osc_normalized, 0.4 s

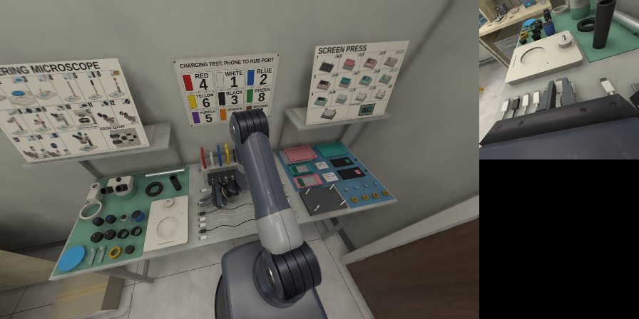R 410 237 46, 2 88 -48, 100 -2 1, 15. Base. Head -12 48. Camera 19 137 762, 65 -14 -74, -21 -98 0

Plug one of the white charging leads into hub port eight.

[0.470, -0.042, 0.362, -0.488, -0.036, -0.027, 0.99, 0.000, 0.000, 0.000, 0.000, 0.000]
